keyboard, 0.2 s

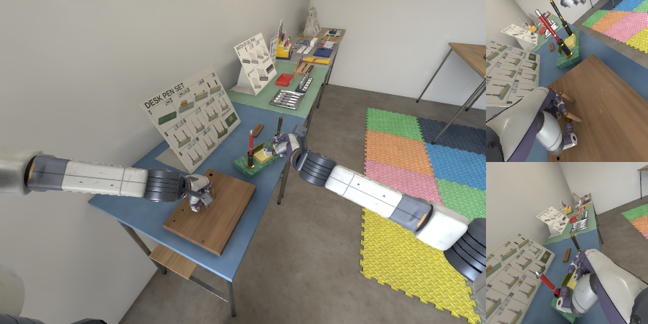R 81 422 524, -77 44 46, 51 0 86, 16, tips 17 25 106, 17 69 108, 6 43 74, -10 40 66, -21 39 59. L -132 544 380, 0 100 0, -35 0 -94, 12, tips 17 -28 107, 17 -66 108, 6 -43 74, -10 -40 66, -21 -39 59. Head 12 44. Camera 1350, 0 69 72, 100 0 0

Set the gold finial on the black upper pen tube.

L> f2
